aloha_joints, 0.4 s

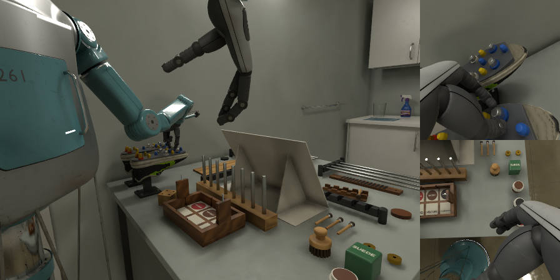R joints 84 18 -70 82 -84 95 -115, 413 -6 423, -72 23 -66, 69 19 -69, 96, tips 15 -12 123, 21 106 124, 4 106 125. L joints 26 17 69 83 -53 -96 70, 154 681 187, 1 0 -100, 88 -47 1, 11, tips 15 -28 125, 16 -65 125, 6 -44 74. Torso joints 477. Base. Camera 482 -394 416, -13 97 -18, 99 13 -4
[0.459, 0.305, 1.212, 1.448, -0.931, -1.678, 1.222, 0.12, 0.015, -0.028, 0.125, 0.016, -0.065, 0.125, 0.006, -0.044, 0.074, 1.459, 0.308, -1.215, 1.426, -1.471, 1.659, -2.012, 1.00, 0.015, -0.012, 0.123, 0.021, 0.106, 0.124, 0.004, 0.106, 0.125, 0.477, 0.000, 0.000, 0.000]

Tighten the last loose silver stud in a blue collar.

[0.559, 0.384, 1.241, 1.260, -1.046, -1.761, 1.487, 0.12, 0.015, -0.028, 0.125, 0.016, -0.065, 0.125, 0.006, -0.044, 0.073, 1.459, 0.307, -1.214, 1.424, -1.470, 1.660, -2.013, 1.00, 0.015, -0.012, 0.123, 0.021, 0.106, 0.124, 0.004, 0.106, 0.125, 0.477, 0.000, 0.000, 0.000]
